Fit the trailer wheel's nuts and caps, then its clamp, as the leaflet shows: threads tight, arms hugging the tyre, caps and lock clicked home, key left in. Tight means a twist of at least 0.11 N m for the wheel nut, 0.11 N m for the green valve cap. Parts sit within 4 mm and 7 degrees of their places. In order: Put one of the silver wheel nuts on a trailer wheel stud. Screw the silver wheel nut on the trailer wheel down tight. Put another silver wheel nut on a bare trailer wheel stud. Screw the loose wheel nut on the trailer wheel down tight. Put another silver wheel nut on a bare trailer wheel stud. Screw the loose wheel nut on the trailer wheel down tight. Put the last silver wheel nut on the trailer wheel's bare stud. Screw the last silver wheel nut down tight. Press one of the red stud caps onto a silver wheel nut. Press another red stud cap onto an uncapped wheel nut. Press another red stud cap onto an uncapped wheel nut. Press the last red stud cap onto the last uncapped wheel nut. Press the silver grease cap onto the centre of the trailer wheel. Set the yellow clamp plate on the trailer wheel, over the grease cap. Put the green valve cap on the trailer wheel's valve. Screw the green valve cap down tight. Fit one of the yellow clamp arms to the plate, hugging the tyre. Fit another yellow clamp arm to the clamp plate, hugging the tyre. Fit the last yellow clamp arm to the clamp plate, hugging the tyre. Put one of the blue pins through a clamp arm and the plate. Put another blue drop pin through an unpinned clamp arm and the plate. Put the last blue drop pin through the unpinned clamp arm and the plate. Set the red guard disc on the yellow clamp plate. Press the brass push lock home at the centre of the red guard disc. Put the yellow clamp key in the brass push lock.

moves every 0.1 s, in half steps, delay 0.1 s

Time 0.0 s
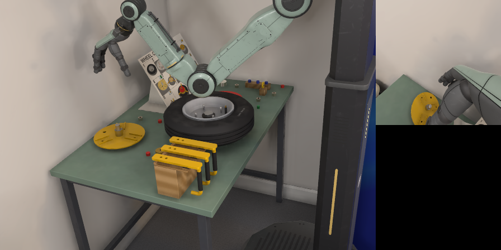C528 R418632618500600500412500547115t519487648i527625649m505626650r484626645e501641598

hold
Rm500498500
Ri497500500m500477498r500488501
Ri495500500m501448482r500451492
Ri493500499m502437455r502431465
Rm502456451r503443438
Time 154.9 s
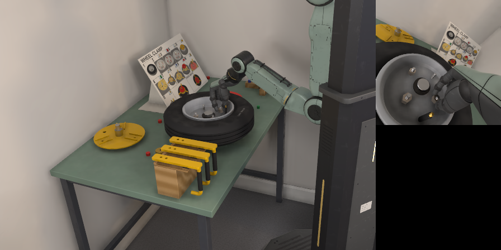C528 R518695653500600500443500582000t509545649i531569650m508553585r486549575e601664576

Rt512508497i495492497
Rt512509497i495491497
Ri496491497
Rt509512496
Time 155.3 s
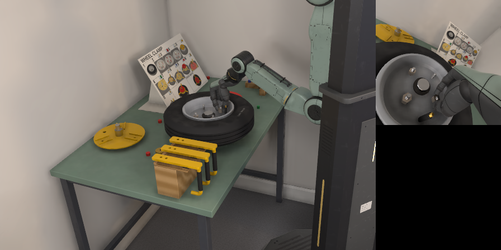C528 R518696653500600500443500582003t517541649i523573650m508553585r486549575e601664576

Rt504500499i498501499
Rt502496499i498504499
Rt501496500i499504500
Rt496497500i503503500
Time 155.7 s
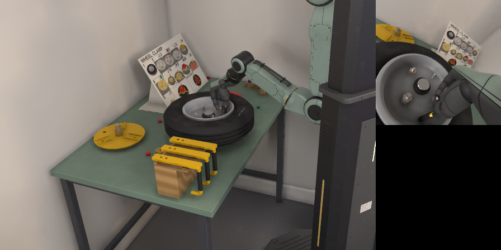C528 R518696653500600500443500582008t521538648i521577649m508553585r486549575e601664576

Rt490501500i509499500
Rt486505500i513495500
Rt487508500i512493500
Rt494508500i505492500
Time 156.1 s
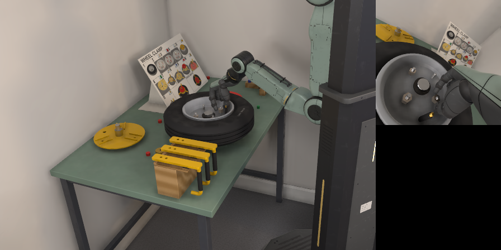C528 R518696653500600500443500582003t506541648i535574650m508553585r486549575e601664576

Rt503510499i498491498
Rt509511498i494489497
Rt510507499i495493498
Rt510506499
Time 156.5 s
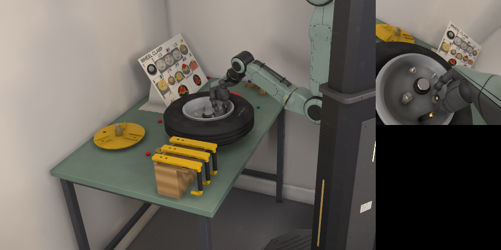C528 R518696653500600500443500582000t507547648i533568649m508553585r486549575e601664576

Rt510506499
Rt510507498i496494497
Rt511507498i495493497
Rt512508497i494493496
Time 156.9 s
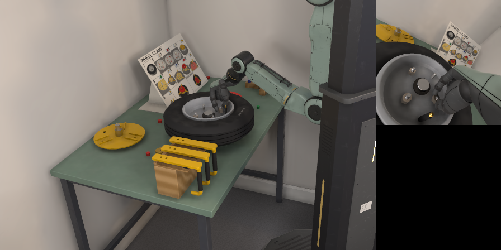C528 R518696653500600500443500582000t510544648i531570650m508553585r486549575e601664576

Rt512509497i495492497
Rt511510496i495491496
Rt510511496i497490497
Rt504500500i497501500
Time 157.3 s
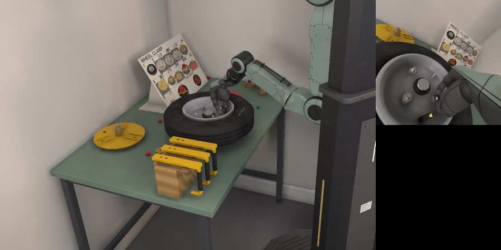C528 R518696653500600500443500582003t518541648i523574650m508553585r486549575e601664576

Rt503498500i499503500
Rt501496500i499504500
Rt499497500i501503500
Rt493499500i507501500
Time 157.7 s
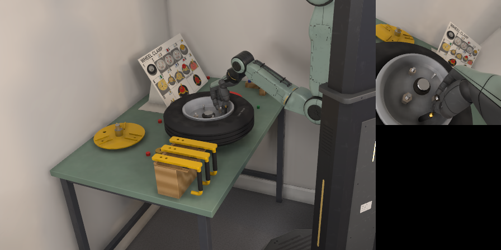C528 R518696653500600500443500582008t521538648i521577650m508553585r486549575e601664576

Rt487503500i512497500
Rt485507500i513493500
Rt491508499i508492499
Rt500509499i501492499
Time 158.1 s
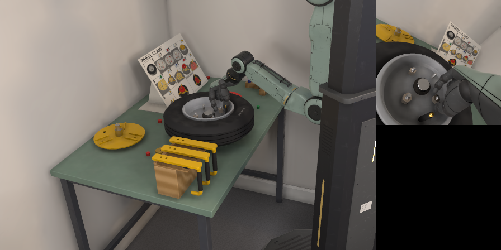C528 R518696653500600500443500582003t506541649i535573650m508553585r486549575e601664576

Rt507510499i496490498
Rt509511499i494489497
Rt510506499i496494498
Ri496494498
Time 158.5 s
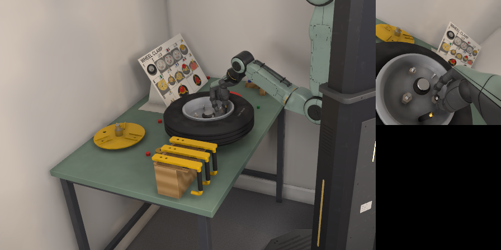C528 R518696653500600500443500582000t507547648i533567650m508553585r486549575e601664576

R500502500t511506498i496494497
Rt511507498i495494497
Rt511508497i494493496
Rt511509497i494492497
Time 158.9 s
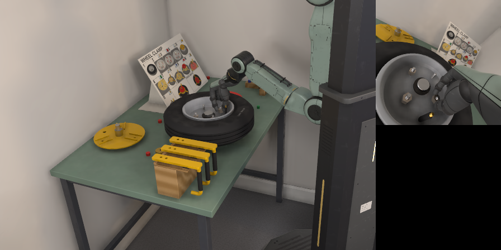C528 R518696653500600500443500582000t511544648i529571650m508553585r486549575e601664576

Rt511510497i495491497
Rt510511497
Rt509512496
Rt504499499i499501499
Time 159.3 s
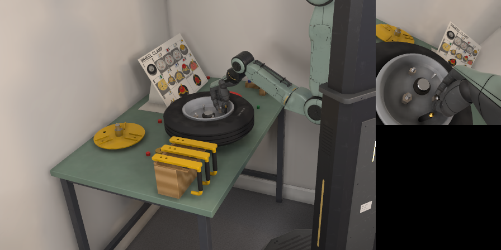C528 R518696653500600500443500582003t519541649i522574650m508553585r486549575e601664576

Rt502496499i499504499
Rt500495500i499504500
Rt495497500i504502500
Rt489501500i510498500
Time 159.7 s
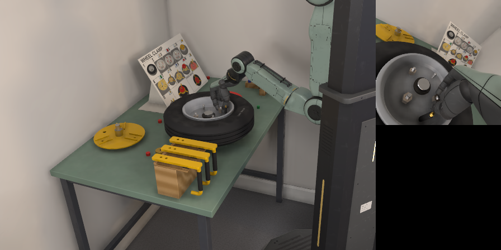C528 R518696653500600500443500582010t519537648i522578650m508553585r486549575e601664576

Rt486506500i514494500
Rt488508500i511493500
Rt496509500i504492500
Rt504510499i497491498
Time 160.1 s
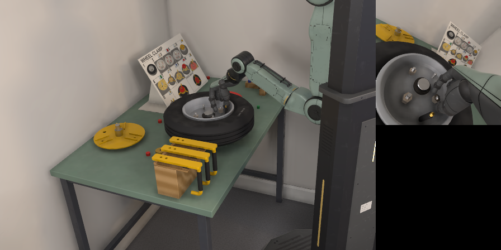C528 R518696653500600500443500582001t505543648i536572650m508553585r486549575e601664576

Rt509511499i494489497
Rt510507500i495493498
Rt510506499i496494498
Ri496494497
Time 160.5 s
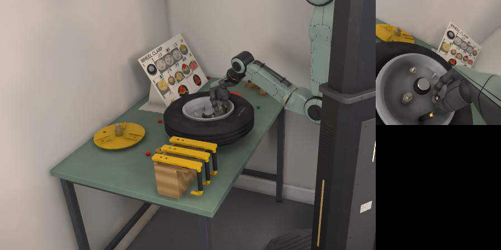C528 R518696653500600500443500582000t508546649i532568650m508553585r486549575e601664576

Rt510506498i495494497
Rt511507497i495493496
Rt512508497i495493497
Rt512509497i495491497
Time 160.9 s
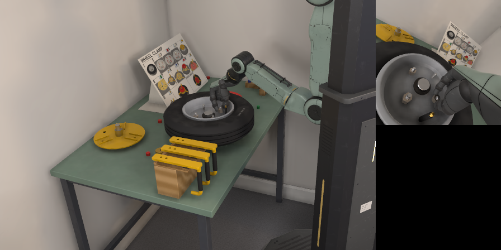C528 R518696653500600500443500582000t512543648i528572650m508553585r486549575e601664576

Ri495490497
Rt509512496
Rt504500499i498500499
Rt502497499i499503499
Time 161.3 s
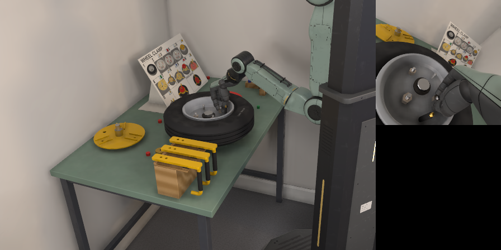C528 R518696653500600500443500582004t520540649i521574650m508553585r486549575e601664576

Rt501496499i500504499
Rt497497500i502503500
Rt491500500i508500500
Rt486504500i513496500
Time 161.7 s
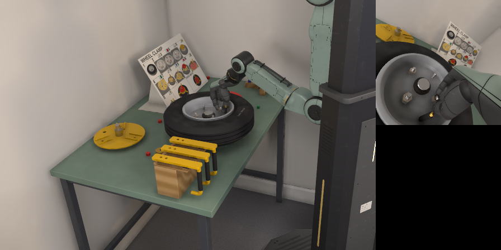C528 R518696653500600500443500582010t519537648i522578649m508553585r486549575e601664576

Rt487508500i513493500
Rt493508500i507492500
Rt501509500i499491499
Rt508510499i495489498
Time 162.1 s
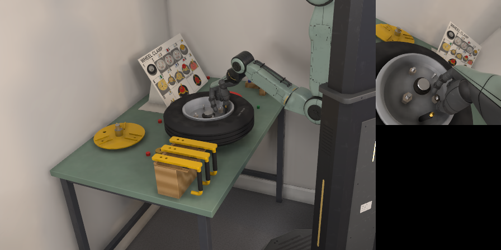C528 R518696653500600500443500582000t505546648i536569649m508553585r486549575e601664576

Rt509510498i494490497
Rt510506499i496494498
Ri496494497
Rt511506498i496494497
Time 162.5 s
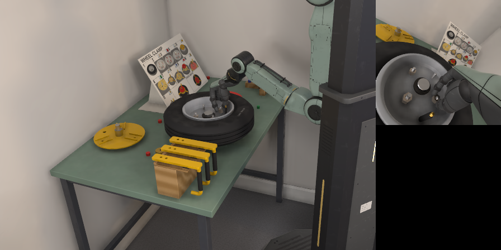C528 R518696653500600500443500582000t508546648i533568650m508553585r486549575e601664576

Rt511507498i495494497
Rt511507497i494493497
Rt512509497i494492497
Rt511510496i495491496
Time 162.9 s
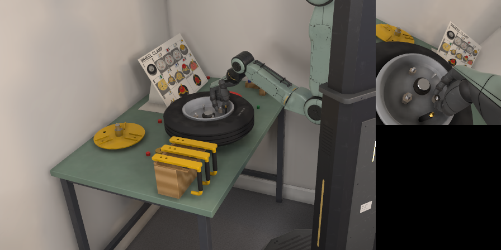C528 R518696653500600500443500582002t514542648i526572650m508553585r486549575e601664576

Rt510511496
Rt508512496
Rt503498500i499502500
Rt502495500i499504500
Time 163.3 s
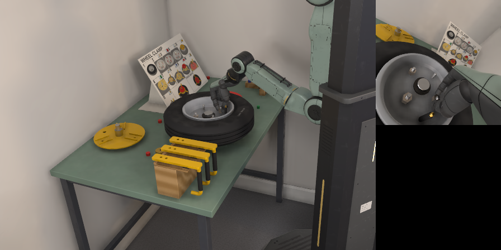C528 R518696653500600500443500582004t520541648i522574650m508553585r486549575e601664576

Rt500496500i500504500
Rt493498500i505502500
Rt487503500i511498500
Rt485507500i513493500
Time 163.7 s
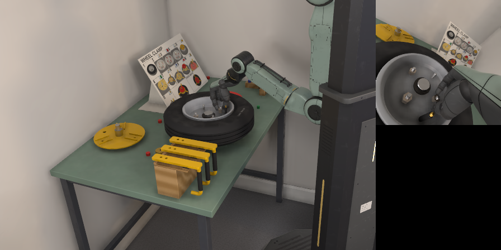C528 R518696653500600500443500582009t514537648i527578650m508553585r486549575e601664576

Rt490508500i509492500
Rt498509499i502492499
Rt506510499i497490498
Rt509511499i494489497
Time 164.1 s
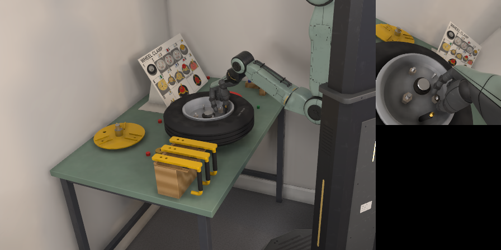C528 R518696653500600500443500582000t505546648i535568649m508553585r486549575e601664576

Rt510506500i496493498
Rt510506499i496494498
Rt511506498i496494497
Rt511506498i495494497
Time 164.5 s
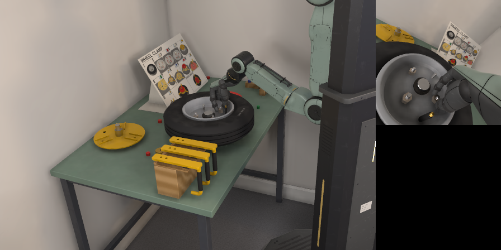C528 R518696653500600500443500582000t509545649i532569650m508553585r486549575e601664576

Rt511507497i494493496
Rt511508497i494492497
Rt511509497i495491497
Rt511511497i497490497
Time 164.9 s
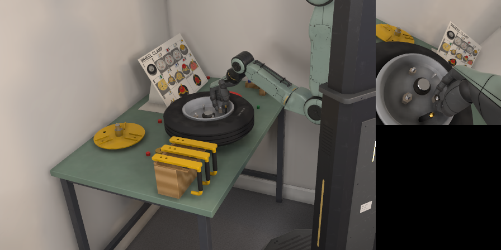C528 R518696653500600500443500582002t514542648i525573650m508553585r486549575e601664576

Rt509512496
Rt504499499i499501499
Rt502496499i499504499
Rt501496500i499504500
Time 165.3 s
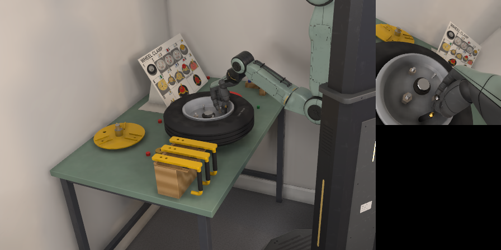C528 R518696653500600500443500582005t521540648i522575650m508553585r486549575e601664576

R500500500t496497500i502502500
Rt490501500i509499500
Rt485505500i513495500
Rt487508500i512493500
